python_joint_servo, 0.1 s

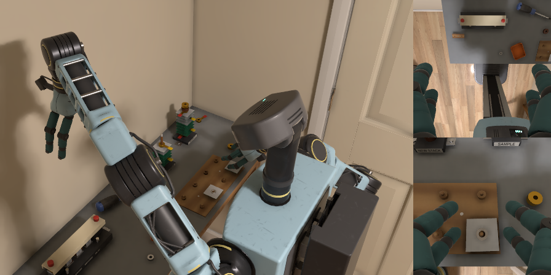R joints -44 32 39 121 57 -50 76, 386 -471 61, 71 1 -71, 1 -100 0, 54, tips 19 -35 131, 19 35 131, -19 35 131, -19 -35 131. L joints 144 2 -138 39 -26 111 -65, 506 119 513, 0 0 -100, 0 -100 0, 112, tips 19 66 131, 19 -66 131, -19 -66 131, -19 66 131. Torso joints 705. Base. Camera -214 786 1302, 38 -67 -64, -86 -51 3
right.servo_j([-0.761, 0.559, 0.677, 2.118, 0.995, -0.867, 1.321])
right.gripper.move(0.054)
right.move_thumb(0.019, -0.035, 0.131)
right.move_index(0.019, 0.035, 0.131)
right.move_middle(-0.019, 0.035, 0.131)
right.move_ring(-0.019, -0.035, 0.131)
left.servo_j([2.508, 0.029, -2.413, 0.681, -0.457, 1.936, -1.133])
left.gripper.move(0.112)
left.move_thumb(0.019, 0.066, 0.131)
left.move_index(0.019, -0.066, 0.131)
left.move_middle(-0.019, -0.066, 0.131)
left.move_ring(-0.019, 0.066, 0.131)
torso.move(0.705)
base.move(0.000, 0.000, 0.000)

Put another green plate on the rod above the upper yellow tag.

right.servo_j([-0.757, 0.560, 0.656, 2.087, 1.009, -0.842, 1.285])
right.gripper.move(0.055)
right.move_thumb(0.019, -0.036, 0.131)
right.move_ring(-0.019, -0.036, 0.131)
